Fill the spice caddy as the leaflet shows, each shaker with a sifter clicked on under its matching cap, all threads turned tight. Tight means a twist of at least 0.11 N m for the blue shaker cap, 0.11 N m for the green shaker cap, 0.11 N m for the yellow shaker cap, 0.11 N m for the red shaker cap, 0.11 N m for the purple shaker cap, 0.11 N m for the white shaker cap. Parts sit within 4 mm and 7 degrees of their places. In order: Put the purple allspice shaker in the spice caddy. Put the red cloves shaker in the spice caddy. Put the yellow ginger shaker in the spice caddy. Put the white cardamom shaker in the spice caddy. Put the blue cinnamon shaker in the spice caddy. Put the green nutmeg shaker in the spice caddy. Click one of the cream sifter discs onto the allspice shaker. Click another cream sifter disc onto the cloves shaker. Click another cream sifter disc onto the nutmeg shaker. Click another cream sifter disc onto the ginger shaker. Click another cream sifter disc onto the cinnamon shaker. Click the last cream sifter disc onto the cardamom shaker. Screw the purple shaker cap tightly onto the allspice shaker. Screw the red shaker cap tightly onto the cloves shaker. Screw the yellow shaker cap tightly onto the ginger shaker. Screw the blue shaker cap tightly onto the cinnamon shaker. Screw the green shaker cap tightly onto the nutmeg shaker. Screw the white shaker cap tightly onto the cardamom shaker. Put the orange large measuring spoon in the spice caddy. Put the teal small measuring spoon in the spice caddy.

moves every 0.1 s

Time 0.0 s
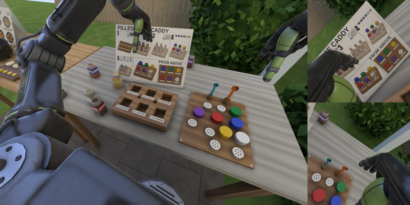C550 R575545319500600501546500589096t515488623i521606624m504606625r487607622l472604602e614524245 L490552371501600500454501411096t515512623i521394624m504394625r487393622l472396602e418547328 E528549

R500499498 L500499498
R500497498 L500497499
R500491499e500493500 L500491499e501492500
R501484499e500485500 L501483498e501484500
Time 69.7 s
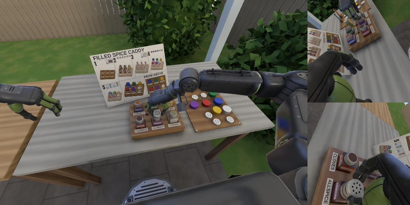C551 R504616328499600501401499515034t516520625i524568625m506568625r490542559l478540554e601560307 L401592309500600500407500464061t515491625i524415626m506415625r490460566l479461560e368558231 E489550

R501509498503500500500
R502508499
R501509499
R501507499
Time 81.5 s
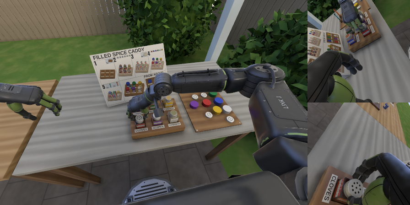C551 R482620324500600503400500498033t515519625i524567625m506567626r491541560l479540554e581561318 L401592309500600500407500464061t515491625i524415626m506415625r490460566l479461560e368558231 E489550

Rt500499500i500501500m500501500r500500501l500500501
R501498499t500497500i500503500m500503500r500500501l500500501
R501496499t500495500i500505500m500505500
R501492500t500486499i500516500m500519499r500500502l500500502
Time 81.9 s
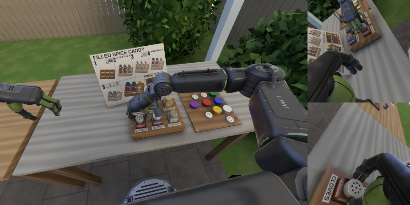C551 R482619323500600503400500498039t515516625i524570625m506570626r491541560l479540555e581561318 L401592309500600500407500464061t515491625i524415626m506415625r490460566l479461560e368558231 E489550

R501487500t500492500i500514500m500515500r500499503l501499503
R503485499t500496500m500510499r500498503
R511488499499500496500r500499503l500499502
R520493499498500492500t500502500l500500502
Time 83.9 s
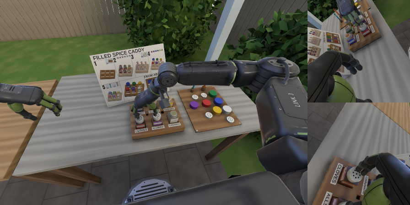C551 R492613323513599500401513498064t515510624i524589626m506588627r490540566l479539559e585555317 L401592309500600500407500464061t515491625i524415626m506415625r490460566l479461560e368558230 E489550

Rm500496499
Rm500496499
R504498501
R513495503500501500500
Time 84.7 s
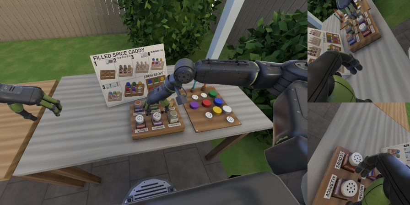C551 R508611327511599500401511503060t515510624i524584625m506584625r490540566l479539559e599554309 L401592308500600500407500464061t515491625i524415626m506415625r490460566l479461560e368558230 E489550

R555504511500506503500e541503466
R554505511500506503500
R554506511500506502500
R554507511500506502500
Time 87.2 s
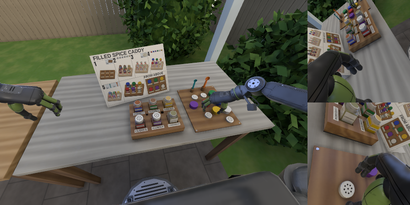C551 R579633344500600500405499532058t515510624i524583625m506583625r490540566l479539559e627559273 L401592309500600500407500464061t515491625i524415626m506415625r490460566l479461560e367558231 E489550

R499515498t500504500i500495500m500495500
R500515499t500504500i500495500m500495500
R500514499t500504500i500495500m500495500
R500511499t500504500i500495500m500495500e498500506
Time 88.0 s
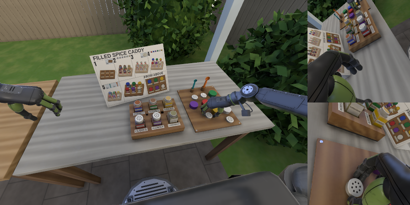C551 R579641343499600500405499532037t515519625i524571625m506570625r490540566l479539559e626560275 L401592309500600500407500464061t515491625i524415626m506415625r490460566l479461560e367558231 E489550

Rt500505500i500496500m500498500
R500498499t500500499i500496501m500500499
R499489500t500503499i500501500m500498499
R495479500t501507499i500499500m500495499r500501498l500500499
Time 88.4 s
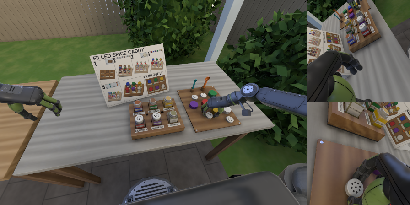C551 R579640343499600500405499532035t515519624i524569626m506569625r490540566l479539559e626560275 L401592309500600500407500464061t515491625i524415626m506415625r490460566l479461560e367558231 E489550

R482471502t501508499i500499499m500496499r500500497l500500497
R468468503i500497499
R458471505t500505499r500500497
R453475505i499498499m500497499l501501498
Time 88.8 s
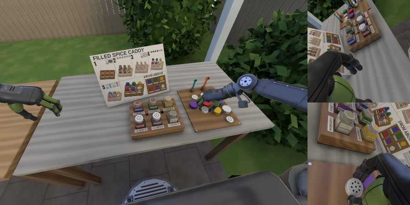C551 R567628345499600500405499532034t515521624i524569625m506569625r490540563l478539557e626558277 L401592309500600500407500464061t515491625i524415626m506415625r490460566l479461560e367558231 E489550

R451479505r500501498
R450481506
R449483506r500501499l500500499e483496529
R449484505e479493532
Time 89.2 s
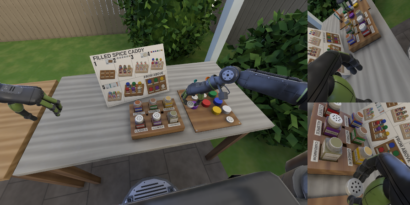C551 R545620347499600500405499532034t515520624i523569625m506569625r490541561l479540555e620558288 L401592309500600500407500464061t515491625i524415626m506415625r490460566l479461560e367558231 E489550

R449486505e476495532
R449488505
R448488506
R448490506
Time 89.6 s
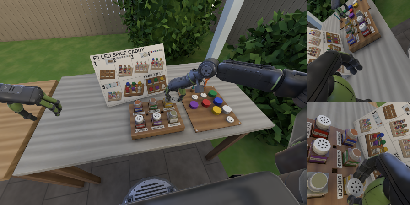C551 R523614350499600500405499532034t515520624i523569625m506569625r490541561l478540555e608556302 L401592309500600500407500464061t515491625i524415626m506415625r490460566l479461560e367558231 E489550

R449492506
R452495506t499506499i500498500r500500499e463496527
R462500504
R473504502
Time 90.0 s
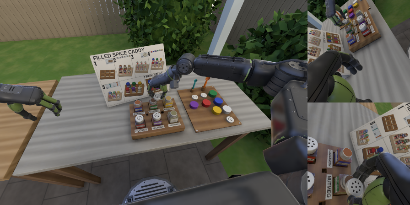C551 R503613353499600500405499532034t515521624i523569625m506569625r490541560l478540555e594555312 L401592308500600500407500464061t515491625i524415626m506415625r490460566l479461560e368558230 E489550

R487505500m500496499r500501499
Rl500500499
hold
hold
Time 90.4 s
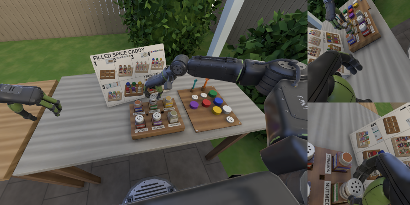C551 R499614353498600500405498532034t515521624i524569625m506569625r490542559l478540554e591556314 L401592308500600500407500464061t515491625i524415626m506415625r490460566l479461560e368558230 E489550

hold
hold
R502499500
R503499500
hold
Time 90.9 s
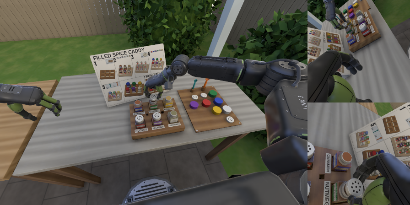C551 R499614353498600500405498532034t515521624i524569625m506569625r490542559l478540554e591556314 L401592308500600500407500464061t515491625i524415626m506415625r490460566l479461560e368558230 E489550

hold
hold
R500503498
R499507498499500501500
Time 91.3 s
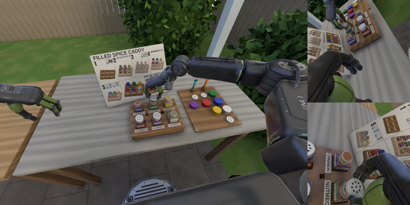C551 R499615353498600500405498532034t515521624i524569625m506569625r490542559l478540554e591556314 L401592308500600500407500464061t515491625i524415626m506415625r490460566l479461560e368558230 E489550

R500509498
R501509499
R501509500500500501500
R501508500
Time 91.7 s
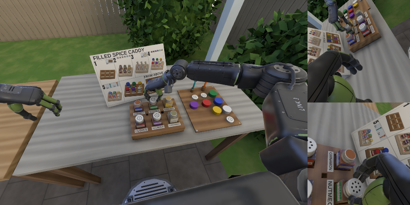C551 R499619353497600499405497532034t515521624i524569625m506569625r490542559l478540554e591558314 L401592308500600500407500464061t515491625i524415626m506415625r490460566l479461560e368558230 E489550

R501505499
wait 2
R501499499t501503500i500499500m500498500
Rt501500500i500501500m500499500
Rt500498500i500502500m500502500
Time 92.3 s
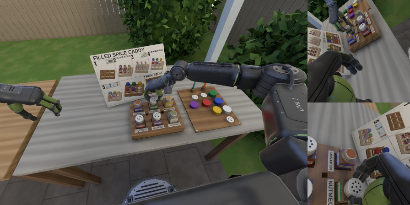C551 R499620353497600499405497532035t515520624i524570625m506569626r490542559l478540554e591559314 L401592309500600500407500464061t515491625i524415626m506415625r490460566l479461560e368558231 E489550

R501498499t500496500i500504500m500504500
R501495499t500490500i500511500m500514500r500499502l500500502
R501491499t500490500i500512500m500514500r500498503l501499502
R502488499t500493500r500499505l501498503
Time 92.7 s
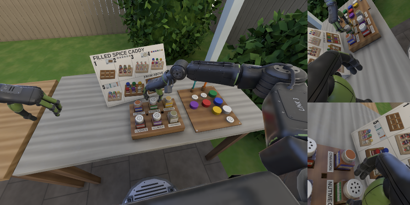C551 R499618353497600499405497532053t515512624i524579625m506580626r490541561l478540555e591559314 L401592308500600500407500464061t515491625i524415626m506415625r490460566l479461560e368558230 E489550

R503486499500500499500t500498500r500500504l501499503
R510488496499500495500r500500502l500500502
R517492493498500491500i500501500r500500502l500500502e503486500
R519498491498500490500
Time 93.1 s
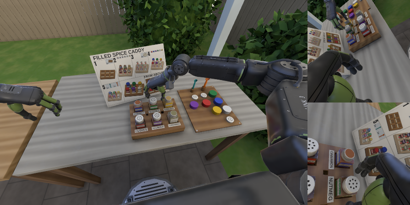C551 R503614351504600497406504532059t515510624i524583625m506584625r490540565l479539558e592555314 L401592308500600500407500464061t515491625i524415626m506415625r490460566l479461560e368558230 E489550

R517503492498500491500
R511508495499500494500l500501501
R504511498
R501513499
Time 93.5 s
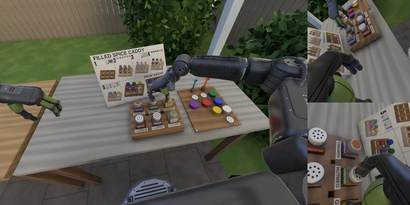C551 R507616350512599497406512532058t515510624i524582625m506583625r490540566l478539559e592554314 L401593309500600500407500464061t515491625i524415626m506415625r490460566l479461560e368558231 E489550

R502518498499500499500
R503521498i500503501
R504523498
Ri501507502m501506502
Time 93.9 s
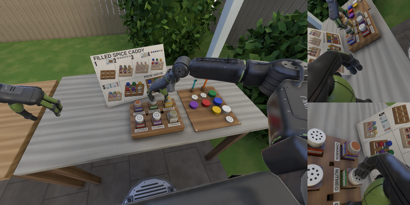C551 R506617351509600498406509533054t515510624i523578624m506579624r490540566l478539560e592555315 L401593309500600500407500464061t515491625i524415626m506415625r490460566l479461560e367558232 E489550

R506521497i501509502m501508502
R506513497i501510502m501509502
R506503497i501511501m501509502
R504494498i501510501m501508502
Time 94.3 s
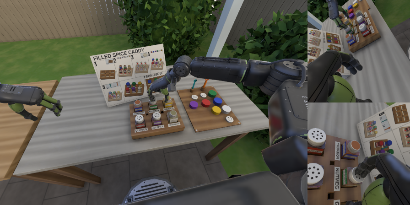C551 R507617350510599497406510533059t515510624i524583626m506584625r490540566l478539560e593555314 L401593309500600500407500464061t515491625i524415626m506415625r490460566l479461560e367558232 E489550

R501487499e496489502
R499487498i500501500
R500492497i499495499m500497499
Ri499494499m499495499
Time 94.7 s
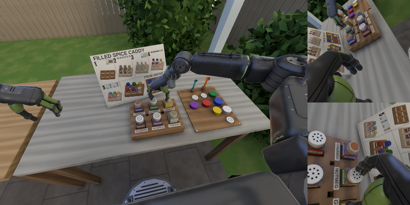C551 R507613349513599496406513532064t515510624i524588626m507588627r490540566l478539560e593552313 L401593308500600500407500464061t515491625i524415626m506415625r490460566l479461560e368558230 E489550

hold
R504499500
R514499498
R527499496500500501500
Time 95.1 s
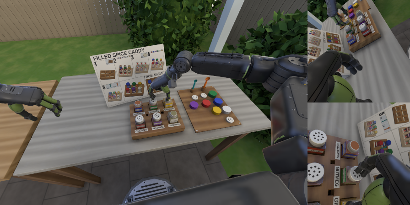C551 R510613349513599496406514532060t515510624i523584625m506584626r490540566l478539560e594552312 L401593308500600500407500464061t515491625i524415626m506415625r490460566l479461560e368558230 E489550

R541501494500500502500
R549504492500500502500
R553505491501500502500
R553506491501500502500e535503467
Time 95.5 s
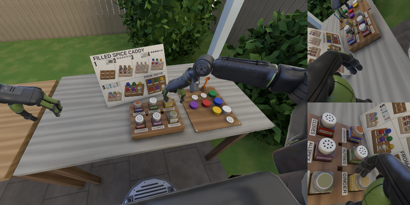C551 R529615347510599497406511533060t515510624i523584625m506584626r490540566l478539560e609555301 L401593308500600500407500464061t515491625i524415626m506415625r490460566l479461560e367558230 E489550

R552507492500500502500e531502465
R551506492500500502500e527503465
R552506492500500502500
R553508492501500502500
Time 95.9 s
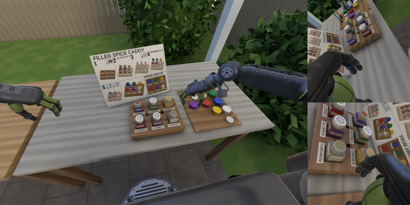C551 R551618344507600497406508533060t515510624i523584625m506584626r490540566l478539560e622555285 L401592309500600500407500464061t515491625i524415626m506415625r490460566l479461560e367558231 E489550

R553508493501500502500
R552508492500500502500
R551509492500500502500
R551509492501500502500
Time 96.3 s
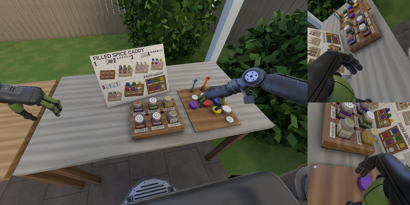C551 R573622341504600498406504533060t515510624i523584625m506584626r490540566l478539560e628556272 L401593309500600500407500464061t515491625i524415626m506415625r490460566l479461560e367558231 E489550

R551509492501500502500
R551511492501500502500
R550512492
R547513493500499501500
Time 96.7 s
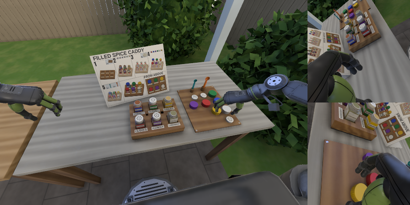C551 R595627338501600500406501533060t515510624i523584625m506584626r490540566l478539560e631556263 L401593309500600500407500464061t515491625i524415626m506415625r490460566l479461560e367558231 E489550

R536514494500499501500
R525513495501500501500
R512507497
R504502498
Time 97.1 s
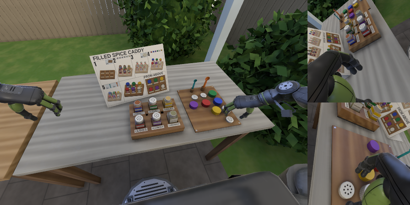C551 R607632336499600500406499533060t515510624i523584625m506584626r490540566l478539560e630556263 L401593309500600500407500464061t515491625i524415626m506415625r490460566l479461560e367558231 E489550

hold
hold
R499498500
hold
R499502499t500504500i500495500m500495499
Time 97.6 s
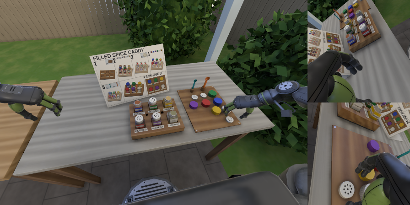C551 R607632337499600500406499533060t515510624i523584625m506584626r490540566l478539560e631556263 L401593309500600500407500464061t515491625i524415626m506415625r490460566l479461560e367558231 E489550

R498509498
R498513498t500504500i500495500m500495500
R499515499t500504500i500495500m500495500
R500515499t500504500i500495500
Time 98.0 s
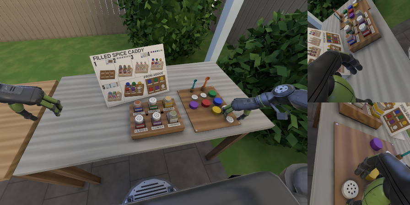C551 R606637336499600500406499533049t515514624i523578625m506578625r490540566l478539560e630557265 L401593309500600500407500464061t515491625i524415626m506415625r490460566l479461560e367558231 E489550

R500513498t500504500i500495500m500495500
R500508498t500504500i500495500m500495500
R499503499t500504500i500496500m500495500
Rt500504500i500496500m500495500
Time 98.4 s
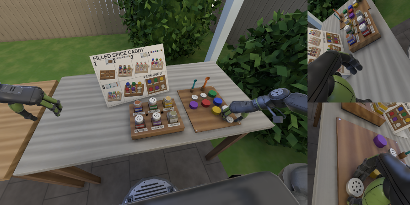C551 R606642336499600500406499533038t515519624i523572625m506572625r490540566l478539560e630558266 L401593309500600500407500464061t515491625i524415626m506415625r490460566l479461560e367558231 E489550

R500499499t500504500i500496500m500495500
Rt500505500i500496500m500495500
Rt500499500i500495500m500501500
R498494500t500504499i500499499m500499499
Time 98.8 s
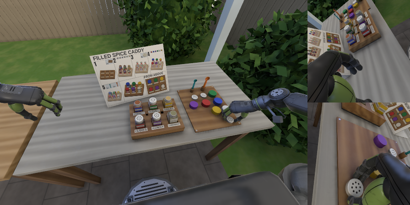C551 R607642336499600500406499533035t515520625i524568626m506569626r490540566l478539560e630558267 L401593309500600500407500464061t515491625i524415626m506415625r490460566l479461560e367558231 E489550

R495484500t500507499m500498499r500500497l501500498
R483477503m500497499
R466476507i500498500r500500497l501500497
R454478510i500497500m500496499r500500497
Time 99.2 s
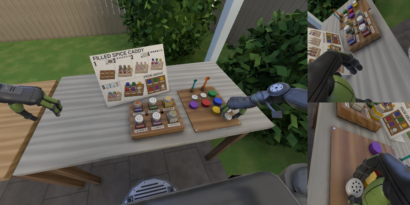C551 R599634338499600500406499533034t515521624i524570625m506569625r490540563l479539557e630557265 L401592309500600500407500464061t515491625i524415626m506415625r490460566l479461560e367558231 E489550

R449480512r500500497l500500498
R447483512l500500498
R447484512e492499522 Le499500500
R447484512r500501499l500501498e491498526
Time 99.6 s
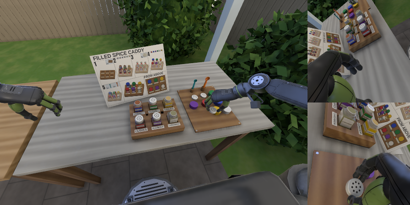C551 R577627343499600500406499533034t515521625i524569625m506569625r490540560l479539555e628557272 L401593309500600500407500464061t515491625i524415626m506415625r490460566l479461560e367559231 E489550

R447484512e488498529
R447486511
R447486511500500500500t501506499r499501499
R447487512
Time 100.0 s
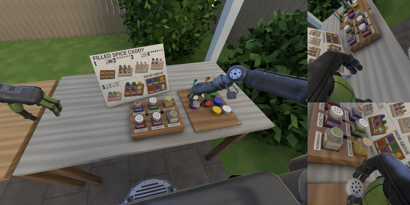C551 R554620349499600500405499533034t515521625i524569625m506569625r490541560l479540554e622556285 L401592309500600500407500464061t515491625i524415626m506415625r490460566l479461560e367559231 E489550

R447488512
R447488512e473494535
R448488512e471493534
R454491511e470495530
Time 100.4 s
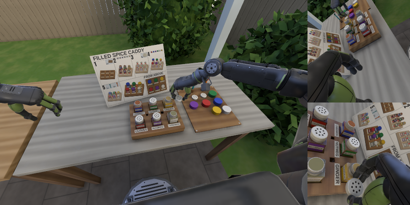C551 R531616354499600500405499533034t516521624i524569625m506569625r490542559l478541553e610554300 L401593309500600500407500464061t515491625i524415626m506415625r490460566l479461560e367559231 E489550

R464495508e475497523
R477497504e483497514
R491498501
hold
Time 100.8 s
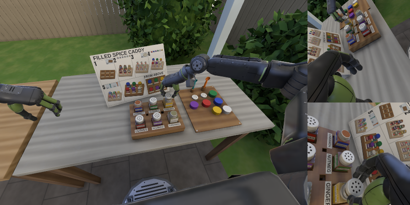C551 R520614356499600500405500533034t516521624i524569625m506569625r490542559l478541553e603553306 L401593308500600500407500464061t515491625i524415626m506415625r490460566l479461560e368559230 E489550

hold
hold
R501504500
R502507500
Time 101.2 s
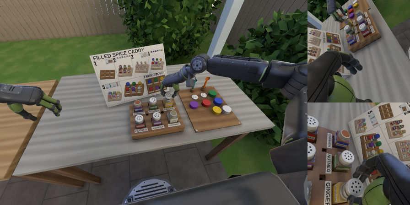C551 R520615357499600500405499533034t516521624i524569625m506569625r490542559l478541553e603553306 L401592309500600500407500464061t515491625i524415626m506415625r490460566l479461560e367559231 E489550

R502509500
R502509500500500501500
R501509499
R501508499
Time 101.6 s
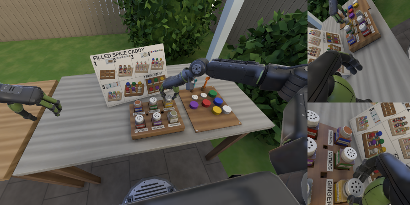C551 R520619357498600500405498533034t516521624i524569625m506569625r490542559l478541553e603555306 L401592308500600500407500464061t515491625i524415626m506415625r490460566l479461560e367559231 E489550

hold
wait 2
Rt499505500m500498500
R501499499t500502500i500499500m500499500
Rt500499500i500501500m500501500
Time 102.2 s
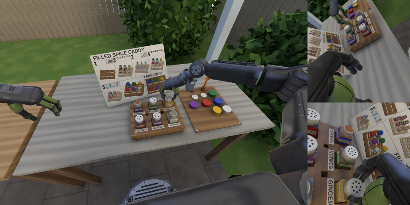C551 R520620357498600500405499533034t515520625i524569625m506569625r490542559l478541553e603556307 L401592309500600500407500464061t515491625i524415626m506415625r490460566l479461560e368559231 E489550

R501498499t500497500i500503500m500503500
R501496499t500495500i500505500m500505500
R501492499t500488500i500514500m500515500r500500502l500499502
R500487499t500491500i500512500m500512500l500499504
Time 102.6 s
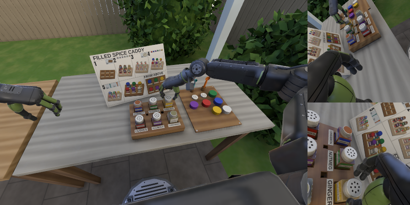C551 R520618357498600500405499533052t515512625i524579626m506579626r490541560l478540554e603555306 L401592308500600500407500464061t515491625i524415626m506415625r490460566l479461560e367559231 E489550

R502485499500500499500t500495500
R509488496499500496500r500500502l501499504
R517493493498500492500r500500502
R520499492497500491500r500500502
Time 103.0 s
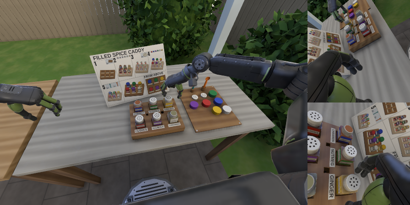C551 R525614355506600498406507533059t515510625i524584625m506584625r490541563l479539559e604552305 L401592308500600500407500464061t515491625i524415626m506415625r490460566l479461560e368559231 E489550

R517503493497500492500r500500502
R510508495498500495500r500500502
R504511497
R501513499r500499501e499502501
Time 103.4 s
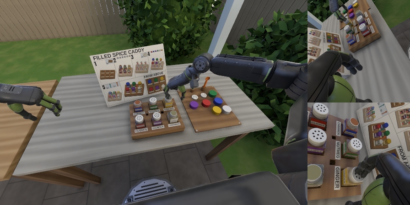C551 R528616354511599496406512533058t515510625i524582625m506582625r490541565l479539559e605552305 L401592309500600500407500464061t515491625i524415626m506415625r490460566l479461560e368559231 E489550

R502517498r500499501e496502503
R503521498i499503501m500503501
R504523498
Ri499506502m501506502
